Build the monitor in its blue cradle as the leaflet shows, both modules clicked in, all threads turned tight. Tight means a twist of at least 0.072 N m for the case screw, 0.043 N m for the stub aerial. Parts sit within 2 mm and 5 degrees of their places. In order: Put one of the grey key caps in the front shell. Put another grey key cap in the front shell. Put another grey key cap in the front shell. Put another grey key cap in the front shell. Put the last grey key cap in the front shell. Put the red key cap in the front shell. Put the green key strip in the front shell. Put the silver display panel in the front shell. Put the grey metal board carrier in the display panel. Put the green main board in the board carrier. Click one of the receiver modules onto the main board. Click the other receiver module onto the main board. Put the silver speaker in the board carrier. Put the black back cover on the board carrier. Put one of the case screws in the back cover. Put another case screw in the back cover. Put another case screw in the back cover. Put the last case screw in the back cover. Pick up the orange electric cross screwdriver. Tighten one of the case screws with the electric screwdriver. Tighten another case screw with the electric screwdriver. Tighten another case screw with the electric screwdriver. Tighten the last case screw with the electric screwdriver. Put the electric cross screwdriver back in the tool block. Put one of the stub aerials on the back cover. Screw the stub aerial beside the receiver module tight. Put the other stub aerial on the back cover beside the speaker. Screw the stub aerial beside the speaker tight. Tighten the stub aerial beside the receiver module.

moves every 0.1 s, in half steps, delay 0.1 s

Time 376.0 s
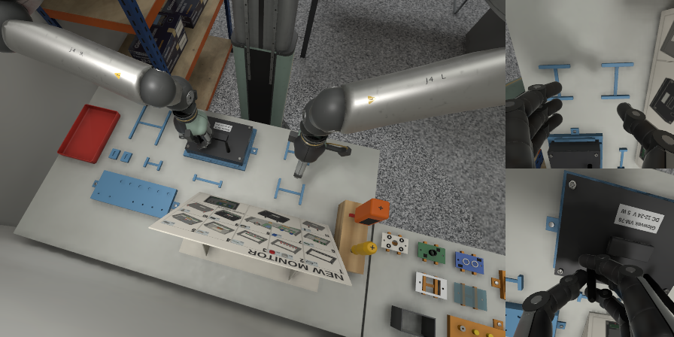C570 R452676341500600501599500483006t500489644i523497643m500513648r477499643e385578351 L530664317500600500463500407069t500544645i523457647m500457647r477457647e590552302

R499500496500566500500e502498498
R499500496498556500500e503484487
R499498494498554502500
R499498494500556502500
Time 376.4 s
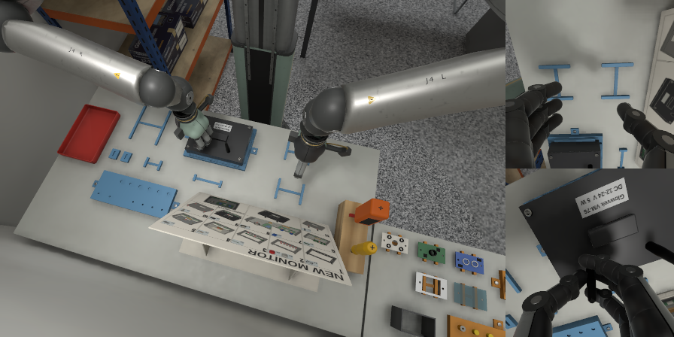C570 R452676341500600501575500434006t500489644i523497643m500513648r477499643e385577350 L530664317500600500463500407069t500544645i523457647m500457647r477457647e590552302

R497500497500556500500
R498500498498554500500e498500502
R498500498498554500500e502484489
R495500495500554500500
